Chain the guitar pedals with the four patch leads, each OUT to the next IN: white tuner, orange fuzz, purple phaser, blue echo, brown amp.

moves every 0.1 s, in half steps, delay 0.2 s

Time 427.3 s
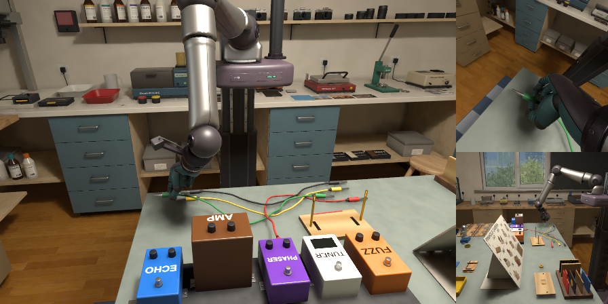C524 R459612423468591476468513594001t518535606i519557608m506545563r490543556l478542551e485487442

R509492464480460508500
R508494462482458508500
R507496460483458507500
R508496458487456505500
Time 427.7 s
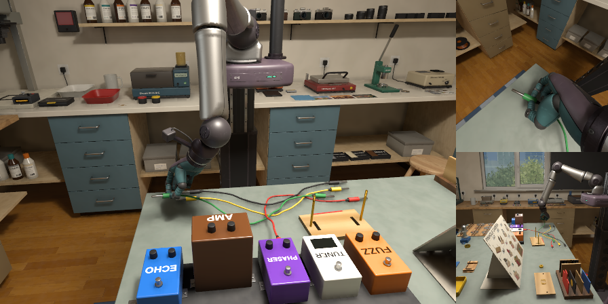C524 R460610418471587459449522583001t518535606i519557608m506545563r490543556l478542551e490483442

R509498455492456506500
R509500455495454504500
R509502453497454503500
R509504453503454501500
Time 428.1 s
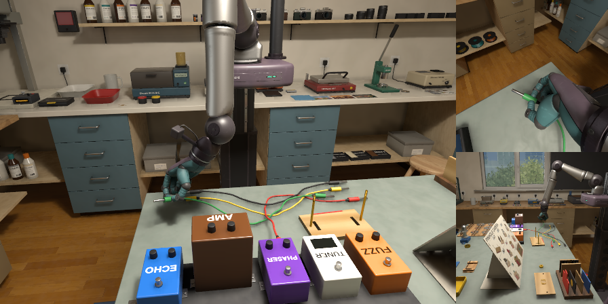C524 R462609412480582447429526566001t518535606i519557608m506545563r490543556l478542551e497480441

R509504453506456500500
R508504451510456498500
R506504452511456495500
R505504450513458495500
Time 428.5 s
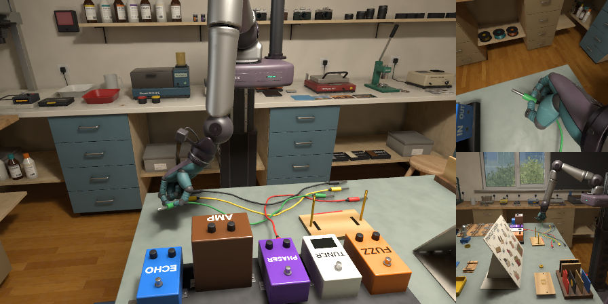C524 R465609405495583445415525545001t518535606i519557608m506545563r490543556l478542551e501480440

R505502450514458492500
R504504446516460491500e475468517
R504506446518460490500e466470518
R505512444520460490500e448474522
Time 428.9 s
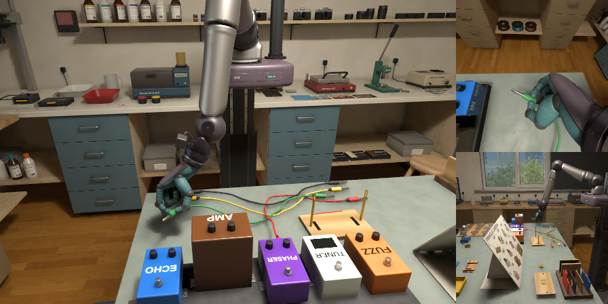C524 R467610399512587452407526524001t518535606i519557608m506545563r490543556l478542551e501480440

R507514443521460487500e423482528
R507520439516462487500e413496530
R506524437512462486500e421506529
R508526442507468491500e444508521
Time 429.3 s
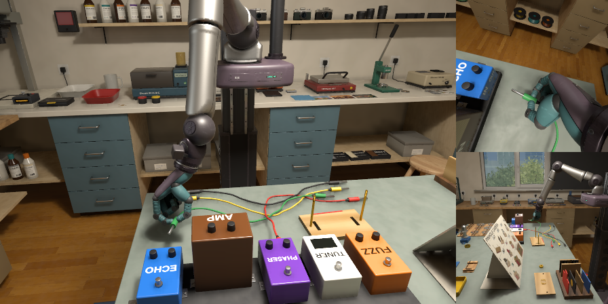C524 R469612392529590468405532505001t518535606i519557608m506545563r490543556l478542551e485483443

R508526451502476495500
R505518465501486497500
hold
hold
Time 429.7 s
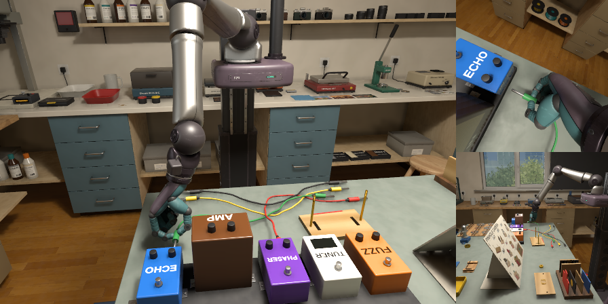C524 R470616385537590476407537492001t518535606i519557608m506545563r490543556l478542551e477489445

R500504489
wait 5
R499502492
hold
hold
hold
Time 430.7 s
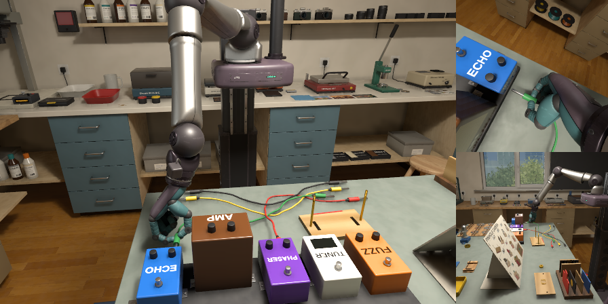C524 R471616384538589476408537491001t518535606i519557608m506545563r490543556l478542551e475491445

hold
R499502487
R499502483
R499502481
R498504479500502500500
R498504479
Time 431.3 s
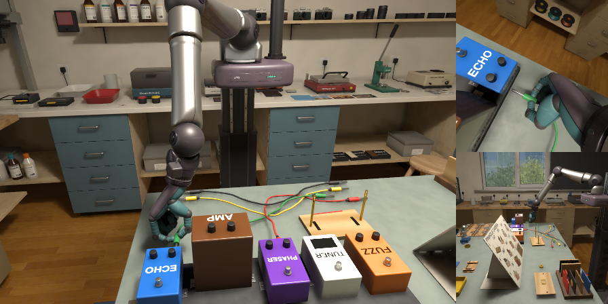C524 R471616384538589476408537491001t518535606i519557608m506545563r490543556l478542551e475491445

R500504478
R500502478
R502502478
R502502478
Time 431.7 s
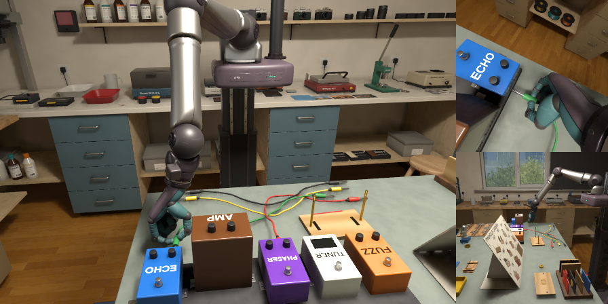C524 R471616382538589476408538492001t518535606i519557608m506545563r490543556l478542551e475493445

R500504478
hold
hold
hold
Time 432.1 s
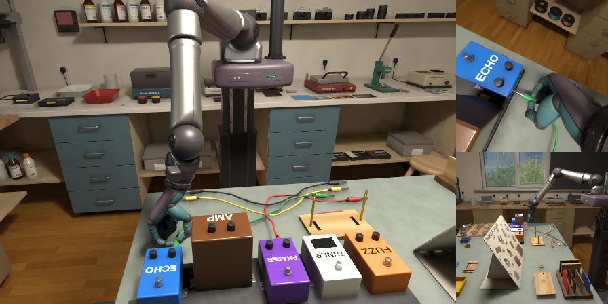C524 R471616380538589476408537492001t518535606i519557608m506545563r490543556l478542551e475494445

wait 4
R497502488
hold
hold
hold
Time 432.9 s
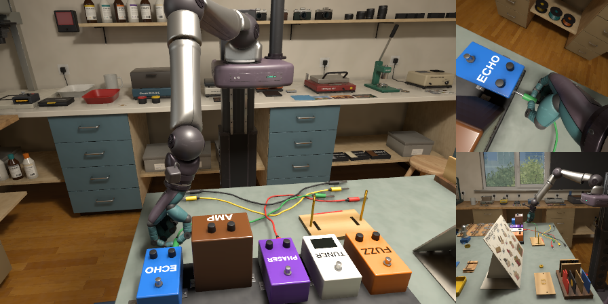C524 R471616379538589476408537492001t518535606i519557608m506545563r490543556l478542551e475494445

hold
R501502482
R503502475
R504502468
R505500465
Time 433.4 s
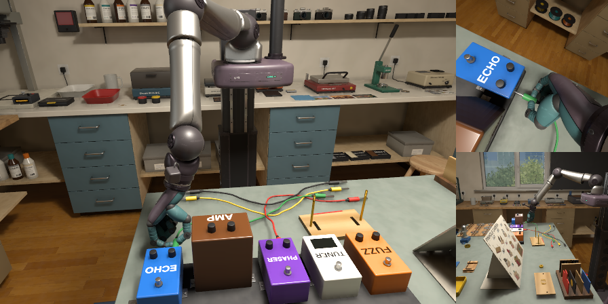C524 R471616379538589476408537492001t518535606i519557608m506545563r490543556l478542551e475494445

R504500464
R504502462
R505502459
R506502458
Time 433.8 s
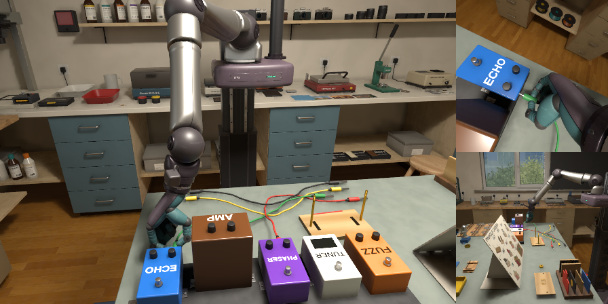C524 R471616376538589476408537492001t518535606i519557608m506545563r490543556l478542551e475497444

R505500465
hold
Rt505522486i506477481
hold
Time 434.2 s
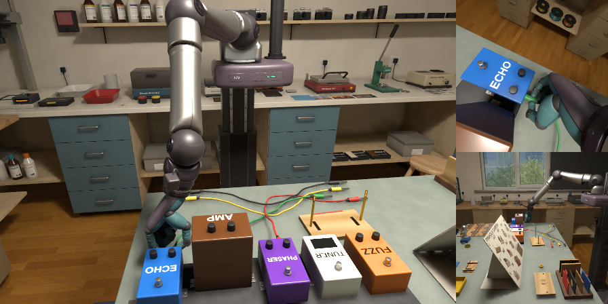C524 R471616373538589476408537493000t517536605i518557608m506545563r490543556l478542551e475499444

Rt505523484i506477482
hold
R504502479
R502502484
R500502489
R500502496
R499504498
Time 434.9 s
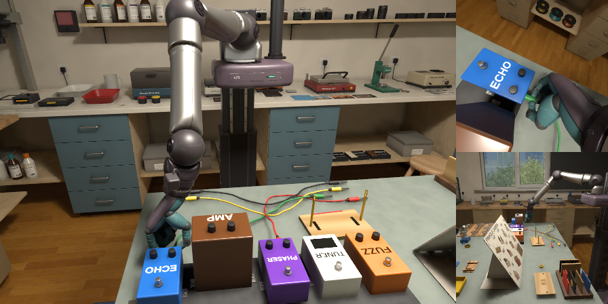C524 R471616373538589476408537492000t517536605i518557608m506545563r490543556l478542551e475499444

hold
hold
hold
R501502491t502518489i504482488
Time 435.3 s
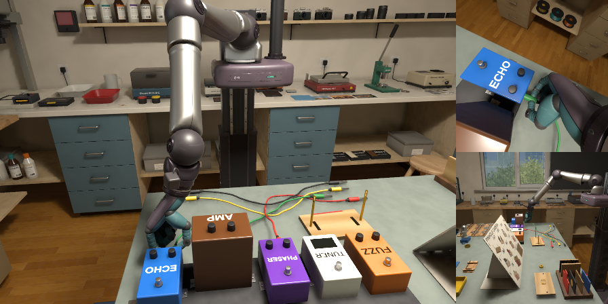C524 R471616374538589476408537492000t518535606i518557608m506545563r490543556l478542551e475498444

Rt500507497i501493497
R500504489t500499500i500501500
R500502489t500497500i500503500
R497488493t500495499i500504499
R496472502499498503500t499492500i499508499m500499505r500498504l500499504
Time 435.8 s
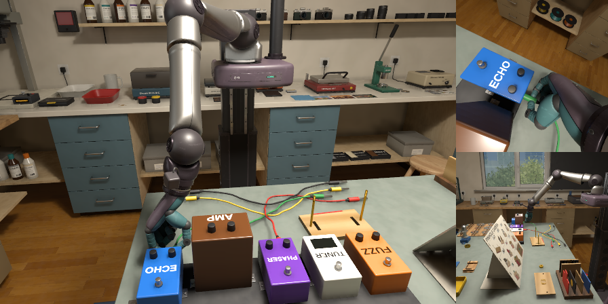C524 R471616374538589476408537492002t518535606i518558609m506545563r490543556l478542551e475498444

R501456519495490504500t499495500i499508499m500499506l500499503
R511456537492482506500t499498501i499504500m500500506r500498507l501498506e527370523
R518466538490480506500m500500506r500500504l500499503e547378515
R519480529488480507500m500500505r500500504l500500503e567396505
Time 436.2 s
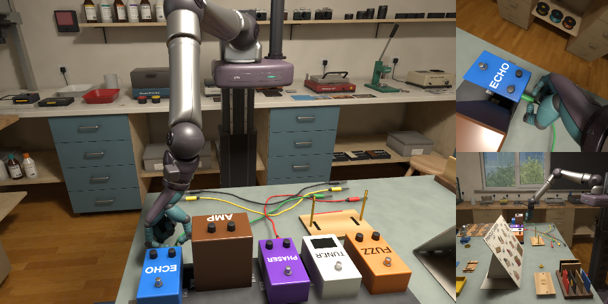C524 R471612375538589476407536490013t518527606i518566607m506544567r490542559l478541554e474493445

R518488518487484505500i500499500m500499504l500500502
R517494521493486503500m500500502r500500502e536428513
R518496527494486502500r500500502e477444533
R524498531491482504500l501500501e436458548
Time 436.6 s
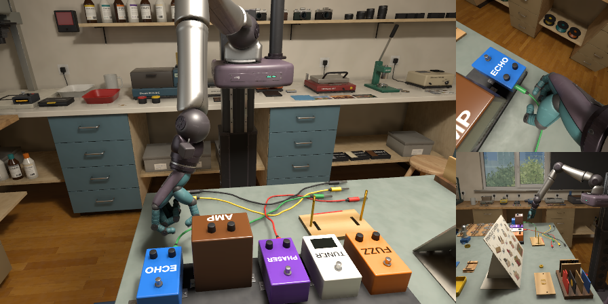C524 R474607382537589473408532477013t517527606i517567608m506544573r490541564l478540558e482482445

R536494528485476506500r500499501
R551492529482472508500
R562494535479470511500
R573498539475468513500
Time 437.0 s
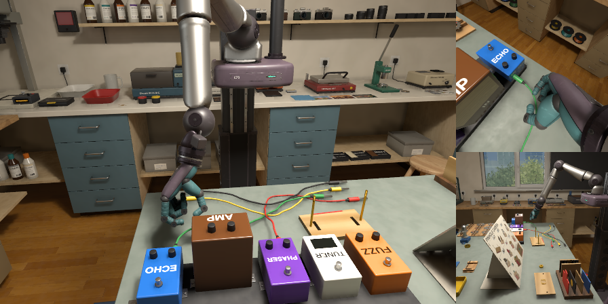C524 R479606390538589473410528467012t517528606i517566608m506544574r490541566l479539559e480478447

R582500542475464513500
R587502542476462514500
R590504545478462516500
R594508548483462516500
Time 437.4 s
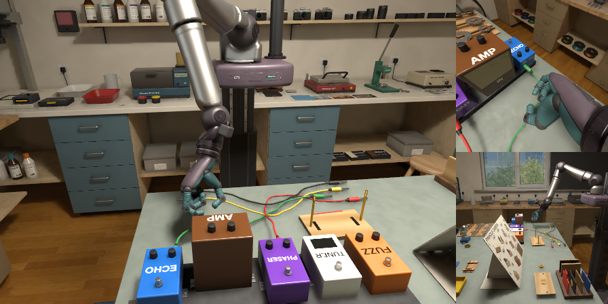C524 R490605397537588469416517448012t517528606i517566608m506544574r490540566l479539559e467482453

R594508550485460517500
R597510551488460518500e508514488
R598510552491458519500e521514483
R598510554495458519500e530510479
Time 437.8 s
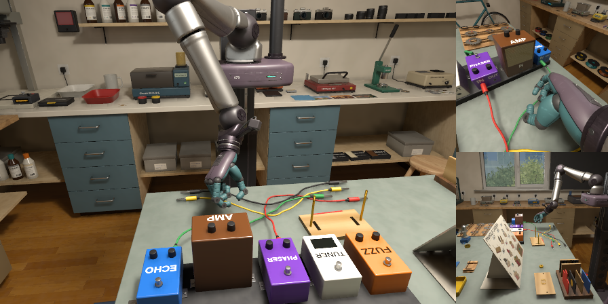C524 R506605405536587467430502429012t517528606i517566608m506544574r490540566l479539559e466487451

R600510554499458518500
R600508552502458516500
R598510552505458513500
R598510552507456512500
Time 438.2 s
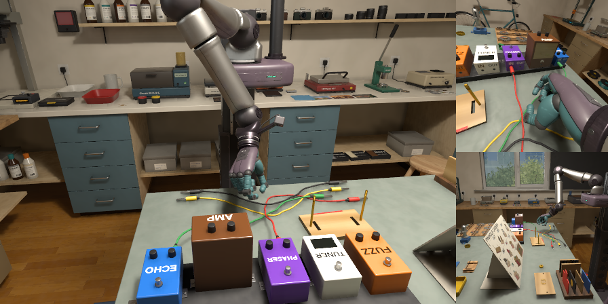C524 R523606415534590472449492414012t517528606i517566608m506544574r490540566l479539559e473490446

R598510552511456511500
R597512551513456510500
R592518548514456507500e554492484
R586528544513458505500e548504484
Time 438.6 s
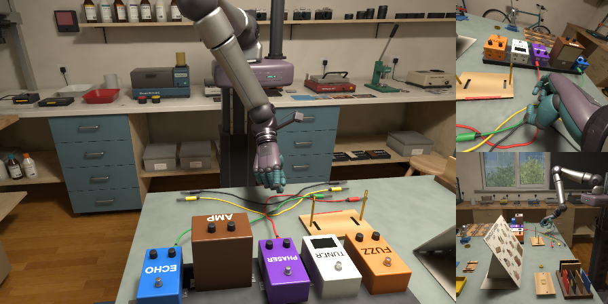C524 R539607425533593484473493404012t517528606i517566608m506544574r490540566l479539559e485490441

R578540541512458504500
R568546534507462501500
R552542526503470501500
R536534518500480500500
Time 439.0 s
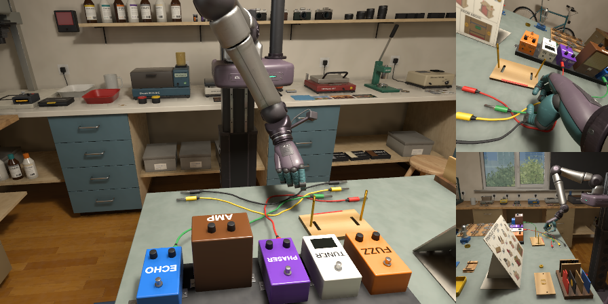C524 R555611434531595499498499400012t517528606i517566608m506544574r490540566l479539559e495490438

R518522508499488498500
hold
R501508497
R500506496500500500500
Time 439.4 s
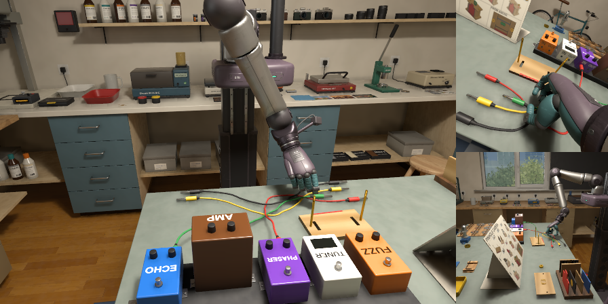C524 R562616438531595504513500401012t517528606i517566608m506544574r490540566l479539559e499496436

hold
hold
hold
hold
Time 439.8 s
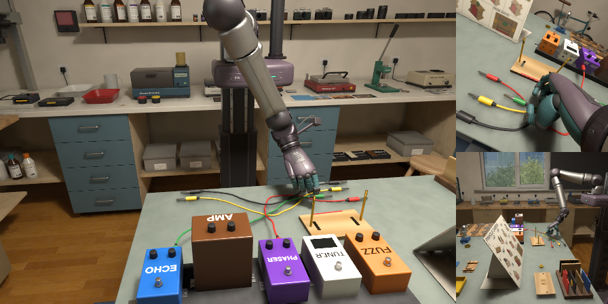C524 R562616438531595504513500401012t517528606i517566608m506544574r490540566l479539559e499496436

R499506498
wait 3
R510516498500502500500
R521528498
R525538498
R523542497501502502500
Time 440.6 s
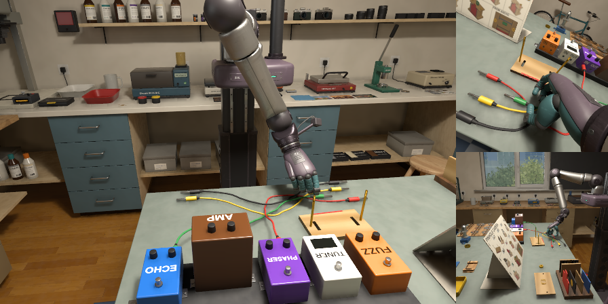C524 R563617438531595504513500401012t517528606i517566608m506544574r490540566l479539559e499497436

R514540496
R506536498
R501526497
hold
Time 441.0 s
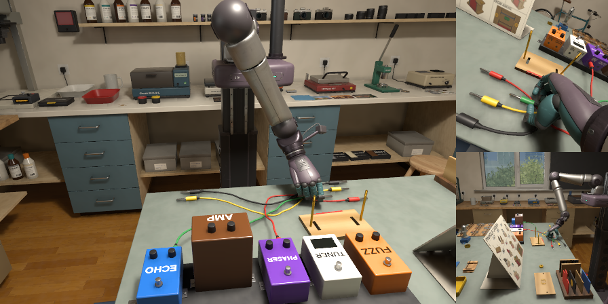C524 R566624438530595504512500401012t517528606i517566608m506544574r490540566l479539559e504504435

hold
hold
Rt501505500i501495500
Rt500505500
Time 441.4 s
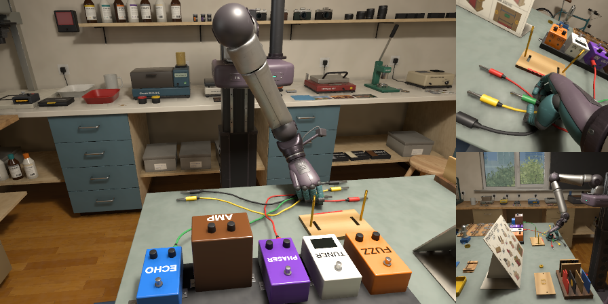C524 R566625438530595504512500401012t517528606i517566608m506544574r490540566l479539559e504505434

Ri500495500
Ri500495500
Rt500502500i500495500
Rt500502500i501495500
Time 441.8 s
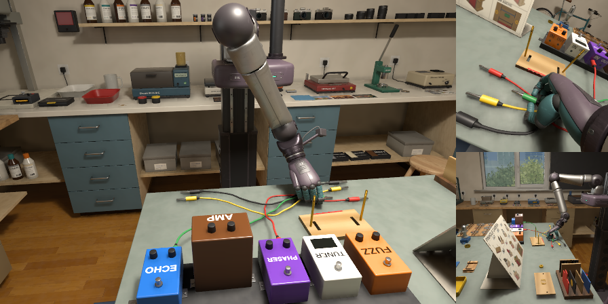C524 R566625438530595504512500401006t518531606i518561608m506544574r490540566l479539559e504505434

Rt500499500i500499500
Rt501510495i502490494m500500499r500500499l500500499
Rt502520489i504482488m500500497r500500497l500500497
Rt503526484i505477483
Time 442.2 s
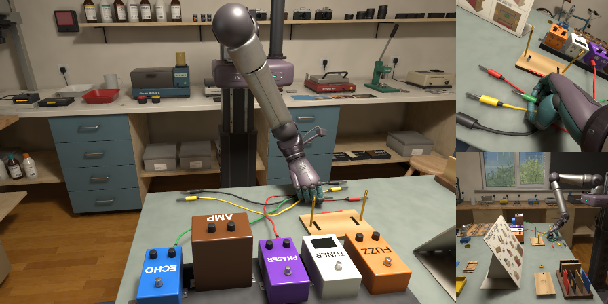C524 R566625438530595504512500401004t518532607i518558608m507544574r490540566l479539559e504505434

Rm500500497r500500497l501501497
Ri505478484m500500497r500500497l501501498
Rm500500497l501501498
Rt504524485m500500497r500500497l500500498
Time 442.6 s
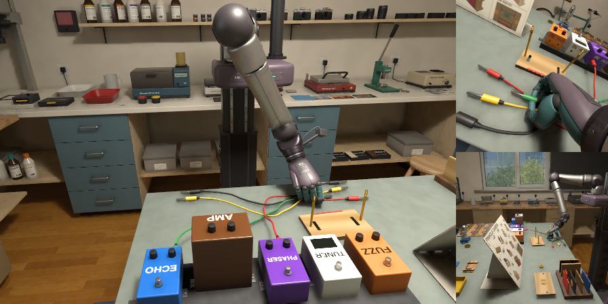C524 R566625438530595504512500401000t517535605i519556607m507544570r490540562l479540556e504506434

R501502497
R501492497i505476483m500500497r500501497l500500498
R498478496500502500500
R494464496500508500500t504524484m500500497r500501498l500501498
